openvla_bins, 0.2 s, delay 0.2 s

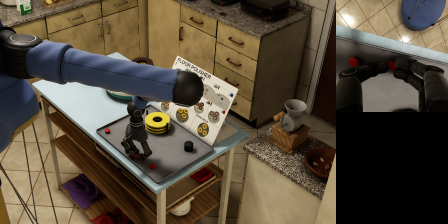R -140 199 2082, -2 81 59, -78 -38 50, 11, tips 0 -19 159, 15 16 160, -15 14 160. Base. Camera 1393, 1 -81 -58

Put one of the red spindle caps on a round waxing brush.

128 124 126 128 128 128 0 128 128 128 128 128 128 128 128 128 128 128 128
